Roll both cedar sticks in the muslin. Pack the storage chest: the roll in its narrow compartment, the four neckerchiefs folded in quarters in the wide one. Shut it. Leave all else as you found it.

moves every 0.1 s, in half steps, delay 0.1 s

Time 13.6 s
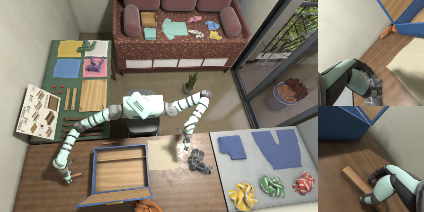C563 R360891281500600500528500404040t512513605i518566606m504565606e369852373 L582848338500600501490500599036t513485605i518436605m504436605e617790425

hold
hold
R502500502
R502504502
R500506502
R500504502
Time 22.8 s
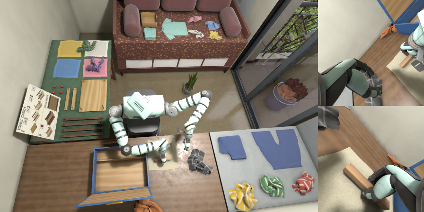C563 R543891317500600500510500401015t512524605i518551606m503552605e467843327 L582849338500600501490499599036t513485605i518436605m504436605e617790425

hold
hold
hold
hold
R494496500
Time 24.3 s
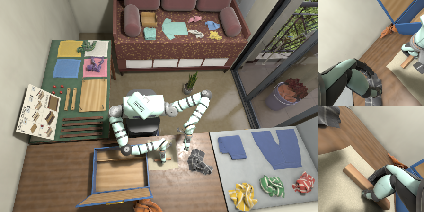C563 R543893318500600500510500401015t512524605i518551605m504552605e467843328 L582849338500600501490499599036t513485605i518436605m504436605e617790425

R498500504
hold
hold
hold
Rt502509497i499494498m500497499
Rt501500500i500499500m500499500
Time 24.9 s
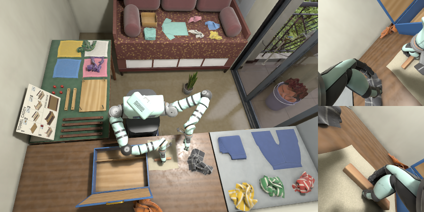C563 R543893319500600500510500401015t513524605i518551605m504552605e467844328 L582849338500600501490499599036t513485605i518436605m504436605e617790425

Rt500499500i500501500m500501500
Rt500499500i500502500m500502500
Rt500499500i500502500m500503500
Rt500498500i500503500m500503500
Rt500493500i500509500m500509500
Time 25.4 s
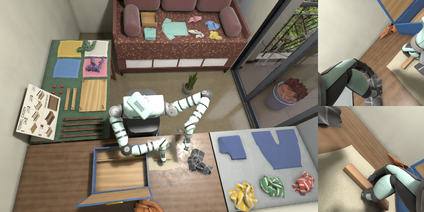C563 R543893319500600500510500401020t513521605i518554606m504555605e467844328 L582849338500600501490499599036t513485605i518436605m504436605e617790425

Ri500510500
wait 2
Rm499501501
hold
Rm500501500
hold
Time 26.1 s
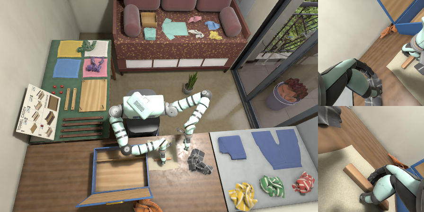C563 R543893319500600500510500401037t513514605i518564606m504564605e467844328 L582849338500600501490499599036t513485605i518436605m504436605e617790425

hold
R498492502 L498492504
R498480502e498494508 L498480504e496476500
R498464502e495478516 L498464504498500500500e494454500
R498452504498500498500i499500500e497458520 L498452508e500448498
R498446506e497454522 L498446508e504450496
R498446504e497456522 L498446502e506456492
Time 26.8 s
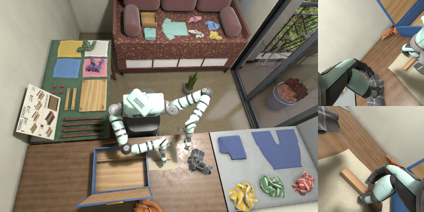C563 R543885319500600499510499401037t513514605i518564606m504564605e466835331 L582840339500600500490500599036t513485605i518436605m504436605e615778426

R498454500500500500500e497462520 L498454500e513466491
R498460500e497464520 L498460500e515472491
R498460500e497464520 L498460502e516476493
R498458502e499464520 L498458502e519480491
R498460504e499466520 L498458502e521488489
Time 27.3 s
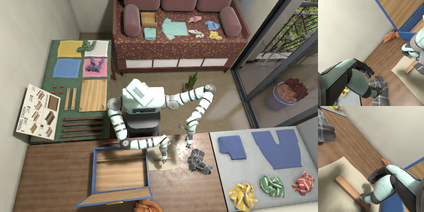C563 R543873318500600499510499401037t513514605i517564606m504564605e465826336 L582829339500600500490500599036t513485605i518436605m504436605e617770425

R498458502e499468520 L500458502e529506488
R496462500e499470520 L500460502e521494491
R498462502e499472522 L500460502e492446502
R498458502e501474522 L498460502e470408506
R496462502500500500500e501480524 L496462502e462400502
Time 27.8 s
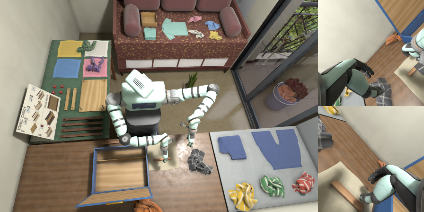C563 R543862318500600499510499401037t513514605i517564606m504564605e465816342 L583817339500600500490500599036t513485605i518436605m504436605e618758424

R496476502e503488526 L496474502500500500500e464412494
R498490502502500500500e503504520 L498488500e474446493
Re501512510 L500496500500500500500e488480495
hold
hold
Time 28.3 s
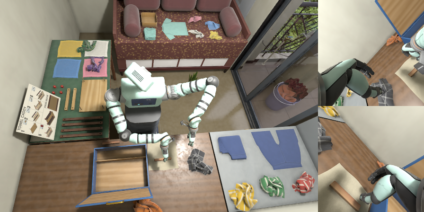C563 R543858319500600500510500401037t513514605i517564606m504564605e465815346 L582814339500600501490500599036t513485605i518436605m504436605e613744423

hold
R496494504
hold
R494496502 B500502500
R490496499 B499504500
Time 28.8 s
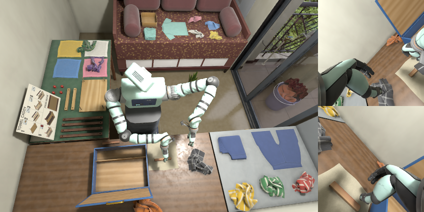C563 R543858319500600500510500401037t513514605i517564606m504564605e465816346 L582813338500600500490500599036t513485605i518436605m504436605e613745424

R490496497 B499505500
R488496499 B499506500
R482496499 B499508500
R478496497 B498509500
R478496495 B498510500
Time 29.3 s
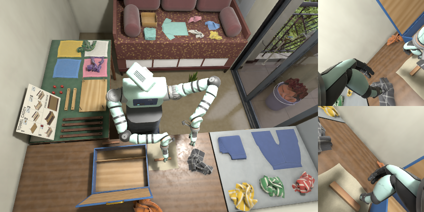C563 R543858319500600500510500401037t513514605i517564606m504564605e465816346 L586813339500600500490500599036t513485605i518436605m504436605e617745425

R476496497 B498511500
R474496495 B498513500
R472496494 B498514500
R470496494 B498514500
R468496494 B497515500
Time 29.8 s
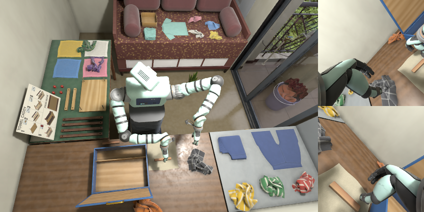C563 R542858318500600500510500401037t513514605i517564606m504564605e465817346 L592813341500600500490500599036t513485605i518436605m504436605e622745426

R466496492 B497515500
R466496494 B497516500
R466496494 B497516501
R468498492 B497516500
R468498492 B498516500
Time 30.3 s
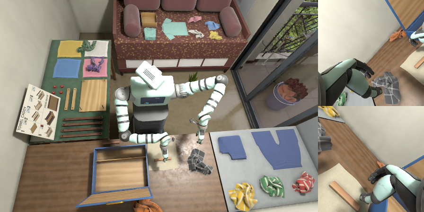C563 R543858319500600500510500401037t513514605i517564606m504564605e465818348 L601813344500600500489500599036t513485605i518436605m504436605e633745429

R468496492 B498516500
R468496492 B497515500
R468496494 B497514500
R470496496 B498514500
R472496494 B498513500
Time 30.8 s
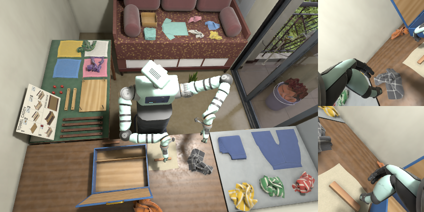C563 R542858319500600500510500401037t513514605i517564606m504564605e465819349 L609813346500600500489500599036t513485605i518436605m504436605e641745432

R476498495e478494497 B498512500
R476498495 B498511500
R478496495 B498510500
R480496497 B498509500
R484498499 B499507500
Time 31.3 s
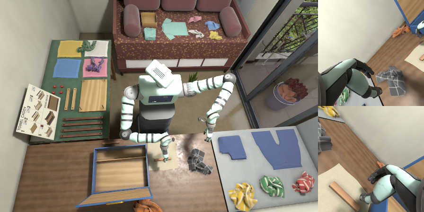C563 R543858318500600500510500401037t513514605i517564606m504564605e465818350 L615814347500600500489500599036t513485605i518436605m504436605e646745433

R488496499 B499505500
R490496497 B499504500
R492498500 B500503500
hold
hold
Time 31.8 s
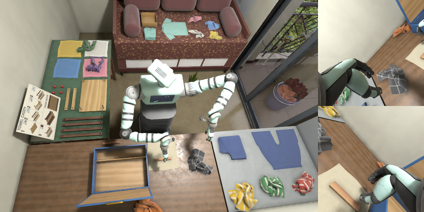C563 R543858319500600500510500401037t513514605i517564606m504564605e466818351 L618813348500600500489500599036t513485605i518436605m504436605e648745434

hold
hold
hold
R498496502
hold
hold
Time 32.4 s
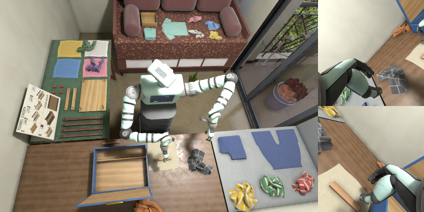C563 R543858318500600500510500401037t513514605i517564606m504564605e466818351 L618813348500600500489500599036t513485605i518436605m504436605e648745434

R480496503
R458496504
R434496504
R418498506
R411496507
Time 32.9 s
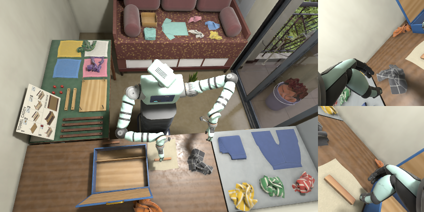C563 R532858319500600500510500401037t513514605i517564606m504564605e457818353 L618813348500600500490500599036t513485605i518436605m504436605e648745434

R411496507
R412498505
R412498505
R413496507
R413496507
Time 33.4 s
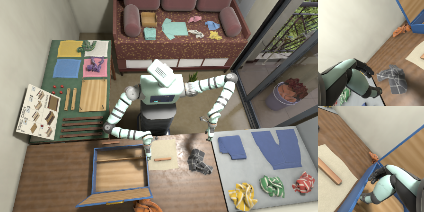C563 R506858321500600500510500401037t513514605i517564606m504564605e430815363 L618813348500600500490500599036t513485605i518436605m504436605e649745434

R411498507
R413500511
R415500515e435462555
R415502519
R417504521500498500500
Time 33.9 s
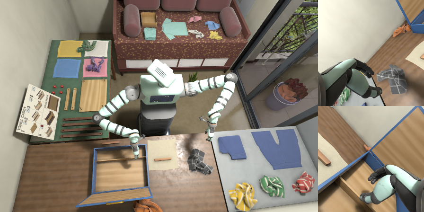C563 R482858324500600500510500401037t513514605i517564606m504564605e411806379 L617813348500600500490500599036t513485605i518436605m504436605e648745434

R417504523
R417504523
R416504525
R418504526500498500500
R418504526
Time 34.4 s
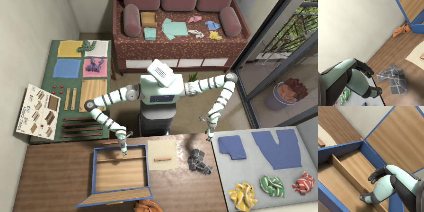C563 R458860330500600499512499401037t513514605i517564606m504564605e400791397 L617813348500600500490500599036t513485605i518436605m504436605e648745434

R418506528
R422506532
R430510542
R435512553
R441516557
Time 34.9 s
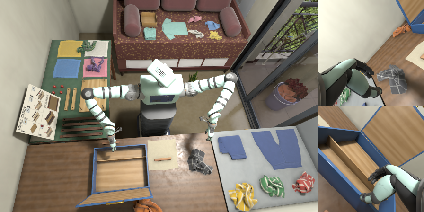C563 R438863340500600499512499401037t513514605i517564606m504564605e399773409 L617813348500600500490500599036t513485605i518436605m504436605e648745434

R447522557
R459534550
R470546536502498500500
R483550521
R493546510
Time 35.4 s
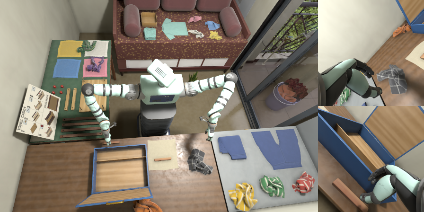C563 R428874351501600500513500401037t513514605i517564606m504564605e399772411 L617813348500600500489500599036t513485605i518436605m504436605e648745434

R500536504
R502522502
R502508502
hold
hold
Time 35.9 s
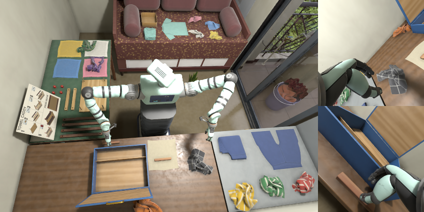C563 R427880352500600500513500401037t513514605i517564606m504564605e398777411 L617813348500600500489500599036t513485605i518436605m504436605e648745434

hold
hold
R502496502
hold
R502498502
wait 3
R500504502
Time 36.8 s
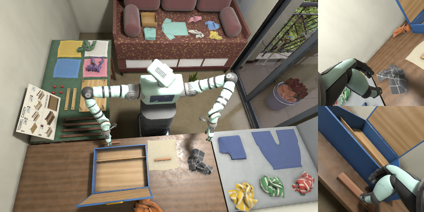C563 R428880352500600500513500401037t513514605i517564606m504564605e398778410 L617813348500600500489500599036t513485605i518436605m504436605e648745434

R502512502
R502520500
R500526500
R500530502
R502528502
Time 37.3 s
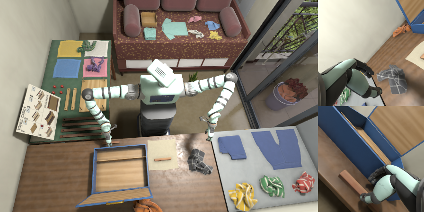C563 R428886351500600500513500401037t513514605i517564606m504564605e397783410 L617813348500600500489500599036t513485605i518436605m504436605e648745434

R502524502
R502518502
R502512502e500512492
R500506502
hold
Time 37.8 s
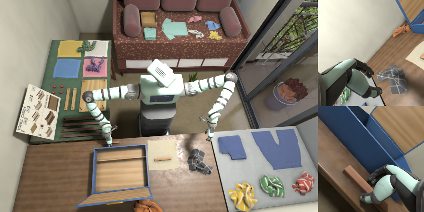C563 R428892351500600500513500401037t513514605i517564606m504564605e397789409 L617813348500600500489500599036t513485605i518436605m504436605e648745434

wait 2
Rt500506500i500494500m500495500
hold
Rt500506500i500494500m500495500
Rt500505500i500494500m500495500
Rt500505500i500494500m500495500
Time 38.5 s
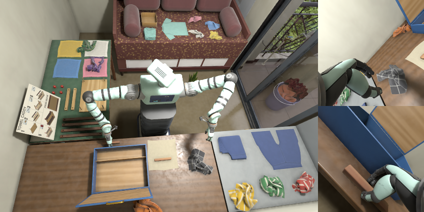C563 R428892352500600500513500401026t513520605i517558606m504559605e397789409 L617813348500600500489500599036t513485605i518436605m504436605e648745434

Rt500505500i500493500m500495500
Rt500505500i500493500m500495500
Rt500501499i500498499m500495500
Rt500503499i500496499m499500500
Rt500510497i500493498m500499499
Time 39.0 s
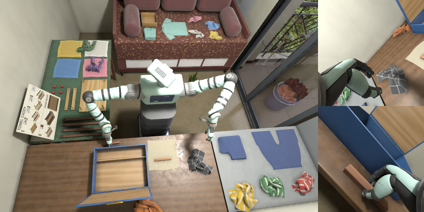C563 R428892352500600500513500401017t513522605i517552606m504552606e397789409 L617813348500600500489500599036t513485605i518436605m504436605e648745434

Rt501517495i500489496m500498498
Rt502520494i499487495m500495498
hold
hold
hold
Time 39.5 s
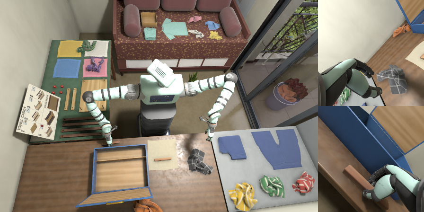C563 R428892352500600500513500401015t512524605i517551606m503553605e397789409 L617813348500600500489500599036t513485605i518436605m504436605e648745434

hold
hold
hold
R502478500
R502456500
R500432502
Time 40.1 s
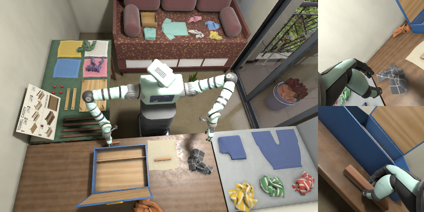C563 R428889351500600500513500401015t512525605i517551606m503553605e397788409 L617813348500600500489500599036t513485605i518436605m504436605e648745434

R502414500
R506414496
R512422493
R527440477
R542460462500502500500
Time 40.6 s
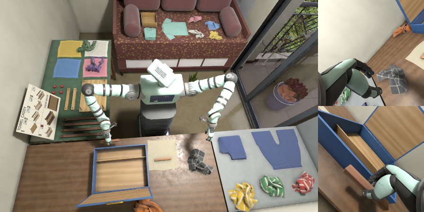C563 R431868348500600500513500401015t512525605i517551606m503553605e400768412 L617813348500600500489500599036t513485605i518436605m504436605e648745434

R555474451
R565482445
R567484446498502500500
R569484446
R571486448500502498500
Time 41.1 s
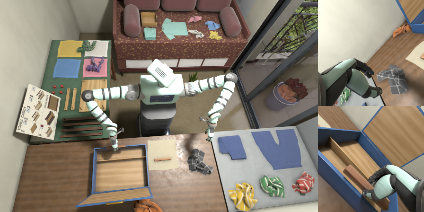C563 R448863333500600500511500401015t512525605i517551606m503553605e399784403 L617813348500600500489500599036t513485605i518436605m504436605e648745434

R573488454500502498500
R578492468496502500500
R581494480492502500500e527558445
R587496489490500499500
R588498495490500499500
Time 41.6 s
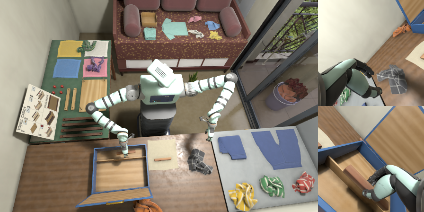C563 R470862324500600496510496401015t512525605i517551606m503553605e405801387 L617813348500600500489500599036t513485605i518436605m504436605e648745434

R590498499492500500500
R590498497492500500500
R588500497492500498500
R588500497490500497500
R588498497490500499500e571546452
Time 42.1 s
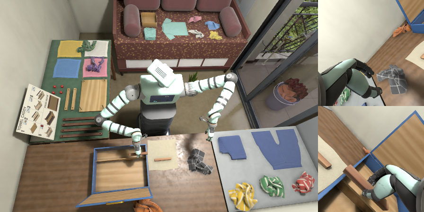C563 R493862323501599490510490401015t512525605i517551606m503553605e417815376 L617813348500600500489500599036t513485605i518436605m504436605e648745434

R588500499492500500500e575538454
R588502501492498500500
R588504503490498497500
R586508507486500497500
R585512513484500497500e581540488
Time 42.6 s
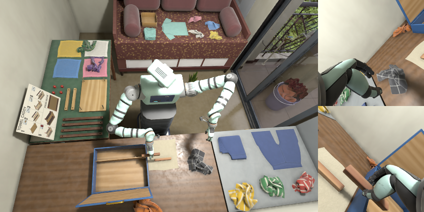C563 R518863322502598481510481402015t512525605i517551606m503553605e438827365 L618813348500600500489500599036t513485605i518436605m504436605e648745434

R585516517484500497500e581536492
R581522518484500499500e578532498
R565532518484500499500e564528503
R547542515488500497500
R525548511
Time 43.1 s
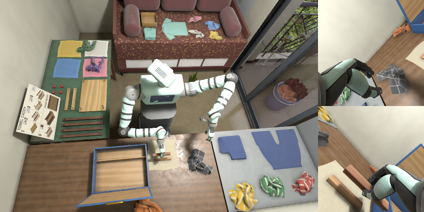C563 R540872326503594466509466406015t512525605i517551606m503553605e462839364 L618813348500600500489500599036t513485605i518436605m504436605e648745434

R508546508498498498500
R500536506
R498522504
R498510504
hold
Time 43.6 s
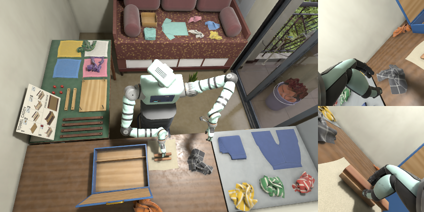C563 R542881327504594466510466407015t512524605i517551606m503553605e463841366 L618813348500600500489500599036t513485605i518436605m504436605e648745434

hold
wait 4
R496498502
hold
hold
hold
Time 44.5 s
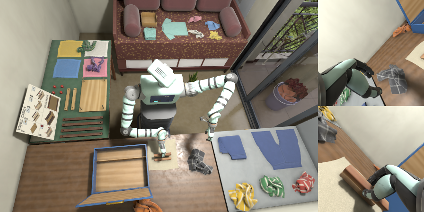C563 R542881327504594466510466407015t512524605i517551606m503553605e463841366 L618813348500600500489500599036t513485605i518436605m504436605e648745434

R500502500e504494494
R500508498500502500500
R500512494
R498516494500502500500m501495498
R498520494
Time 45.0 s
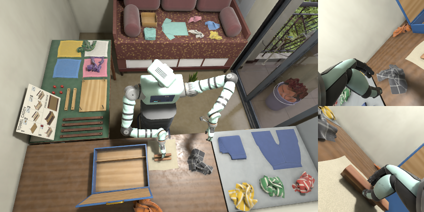C563 R542884325503594466509466406015t512525605i517551606m503553605e464841366 L618813348500600500489500599036t513485605i518436605m504436605e648745434

R498520496
R498516498
R500512500
R500508502
R498504502
